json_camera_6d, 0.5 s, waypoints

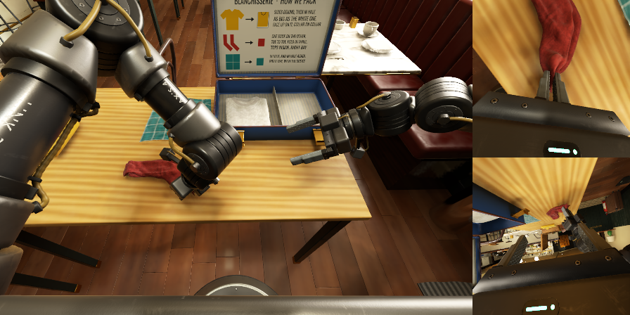R 149 -36 524, -85 28 45, -7 79 -61, 100. L -141 84 602, -33 31 89, 68 -57 45, 8. Base. Head 0 52. Camera 558, 0 -61 -79
{"right": {"position": [0.149, -0.036, 0.524], "rotation": [0.527, 0.549, 0.649, -0.071, 0.789, -0.610], "gripper": 0.100}, "left": {"position": [-0.141, 0.084, 0.602], "rotation": [-0.653, -0.757, 0.025, 0.684, -0.575, 0.449], "gripper": 0.008}, "base": [0.000, 0.000, 0.000], "head": [0.001, 0.909]}

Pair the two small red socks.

{"right": {"position": [0.149, -0.036, 0.524], "rotation": [0.528, 0.549, 0.648, -0.071, 0.789, -0.610], "gripper": 0.100}, "left": {"position": [-0.155, 0.060, 0.594], "rotation": [-0.744, -0.629, 0.226, 0.649, -0.602, 0.465], "gripper": 0.003}, "base": [0.000, 0.000, 0.000], "head": [0.002, 0.909]}
